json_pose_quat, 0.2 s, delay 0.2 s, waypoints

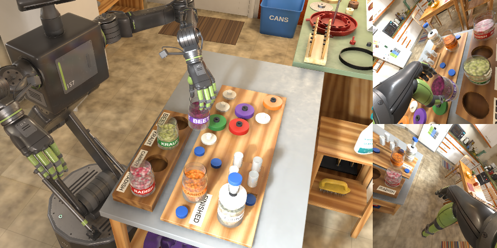R 359 -351 281, 0 0 -100, 100 0 0, 96, tips 15 -12 123, 21 106 124, 4 106 125, -13 107 122, -28 104 102. L 484 184 181, 1 0 -100, -87 50 -1, 62, tips 17 -9 125, 22 -86 126, 4 -88 126, -13 -82 121, -28 -82 109. Base. Camera 1018 -668 991, -42 61 -68, 83 56 0
{"right": {"position": [0.359, -0.351, 0.281], "rotation": [0.002, -0.707, -0.707, 0.000], "gripper": 0.096, "thumb": [0.015, -0.012, 0.123], "index": [0.021, 0.106, 0.124], "middle": [0.004, 0.106, 0.125], "ring": [-0.013, 0.107, 0.122], "little": [-0.028, 0.104, 0.102]}, "left": {"position": [0.484, 0.184, 0.181], "rotation": [0.004, -0.500, 0.866, -0.001], "gripper": 0.062, "thumb": [0.017, -0.009, 0.125], "index": [0.022, -0.086, 0.126], "middle": [0.004, -0.088, 0.126], "ring": [-0.013, -0.082, 0.121], "little": [-0.028, -0.082, 0.109]}, "base": [0.000, 0.000, 0.000]}

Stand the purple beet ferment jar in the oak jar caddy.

{"right": {"position": [0.359, -0.352, 0.281], "rotation": [0.001, -0.707, -0.707, 0.000]}, "left": {"position": [0.404, 0.175, 0.179], "rotation": [-0.001, -0.495, 0.869, 0.001], "gripper": 0.048, "thumb": [0.016, -0.049, 0.115], "index": [0.021, -0.064, 0.124], "middle": [0.005, -0.070, 0.122], "ring": [-0.012, -0.075, 0.121]}}
